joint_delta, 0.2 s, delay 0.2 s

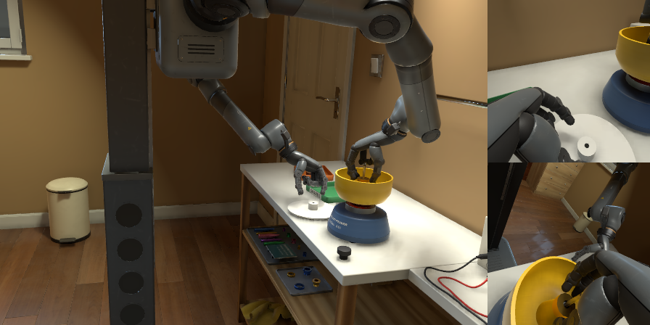R joints 78 41 -117 70 -25 52 62, 495 -64 922, 0 0 -100, -53 85 0, 36, tips 16 20 123, 26 72 125, 6 73 124, -13 41 66. L joints 7 56 -64 100 -7 -16 102, 431 132 820, -7 -54 -84, -100 1 7, 34, tips 17 -12 124, 27 -80 125, 6 -44 75, -13 -40 66. Torso joints 802. Base. Camera -82 -1092 1248, 23 94 -25, 97 -22 3

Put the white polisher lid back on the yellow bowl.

R499508502512500482508491t501500500i500491500m500493500r500500500 Lt500500500i500500500m500500501r500500500 B500500500
